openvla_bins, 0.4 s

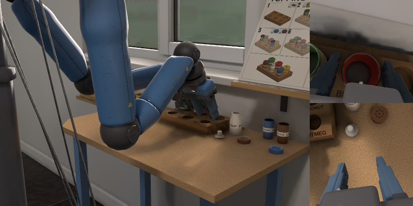R 169 31 1182, 34 77 54, 70 17 -69, 48. L 188 14 1470, 50 60 63, 69 17 -70, 70. Base. Camera 447, -1 -97 -25

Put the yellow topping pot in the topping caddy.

128 128 128 128 128 128 131 113 110 111 128 128 128 189 128 128 128
